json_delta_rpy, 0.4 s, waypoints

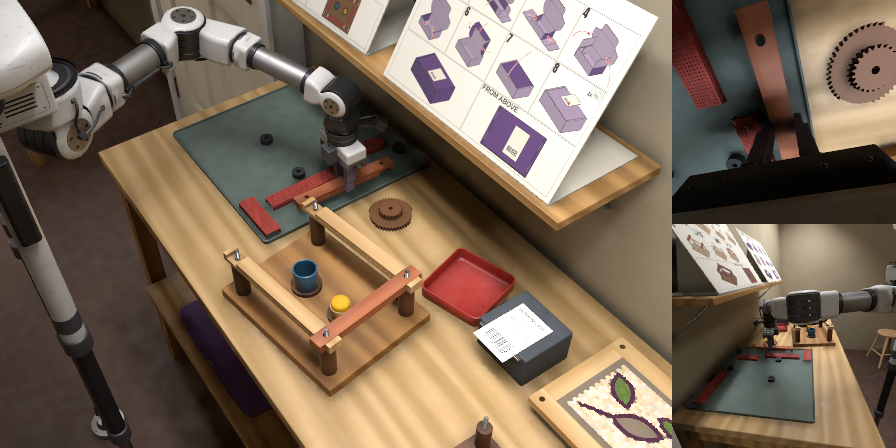R 751 -156 835, 1 0 -100, -3 -100 0, 27. Base. Camera 49 -1279 2018, 37 61 -70, 83 -55 -4

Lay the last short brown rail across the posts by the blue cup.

{"arm": {"position": {"x": -117.1, "y": -30.5, "z": 88.1}, "rotation": {"roll": -0.3, "pitch": 0.2, "yaw": 5.4}, "grip": 0.00}, "base": {"forward": -0.2, "left": 0.0, "turn_left": 0.0}}
